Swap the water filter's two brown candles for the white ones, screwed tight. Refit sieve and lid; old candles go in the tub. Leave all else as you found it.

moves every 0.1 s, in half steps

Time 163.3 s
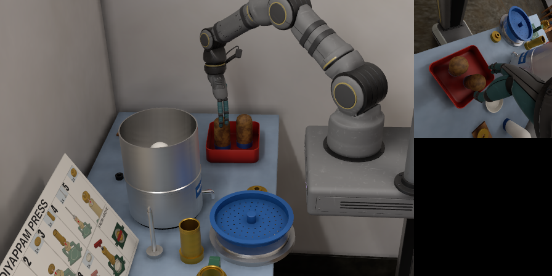C532 R501724658493590543511543411071t513529605i520611591m503615597e547634612

R524448477
R544472461
R562488444t500501500e535440457
R563496442
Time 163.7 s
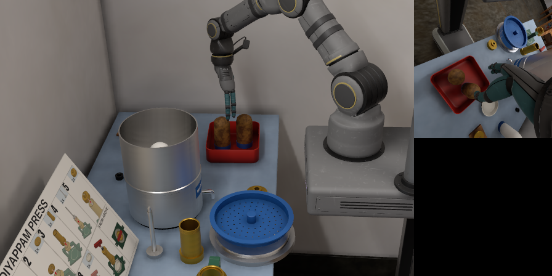C532 R508717652493590543511543411070t513530604i520611591m503615597e552624606

R553498449
R536500467t500499500
Rt500499500
hold
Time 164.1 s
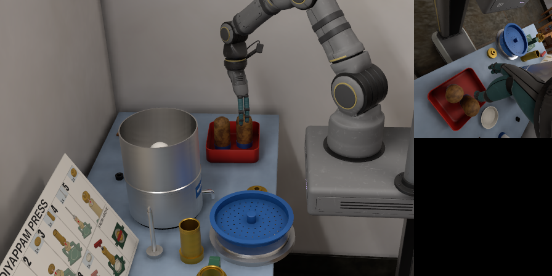C532 R516717645493590543511543411070t513530604i520611591m503615597e556618601

hold
B500499500
B504493500
R500500500 B510482500
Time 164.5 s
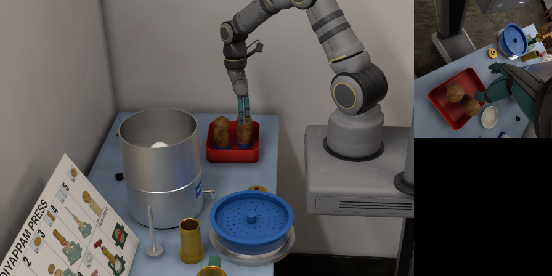C532 R515716646494590543511543411071t513529604i520611591m503615597e556618602

B518469500
B523459500
B527452499
B529449499
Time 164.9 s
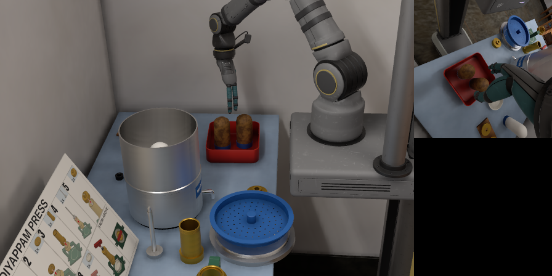C532 R507717666494590543511543411071t513529604i520611591m503615597e549618619

B529450500
B526454500
R499498498 B522462500
B516472500
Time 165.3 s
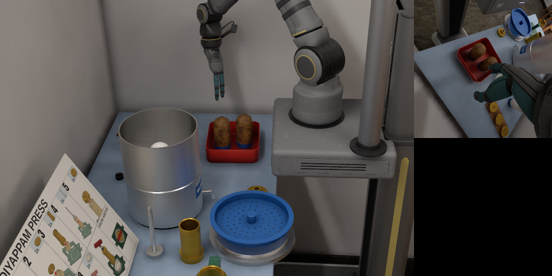C532 R498717686494590542511543410071t513529604i520611591m503615597e539618640

B508485500
hold
hold
hold
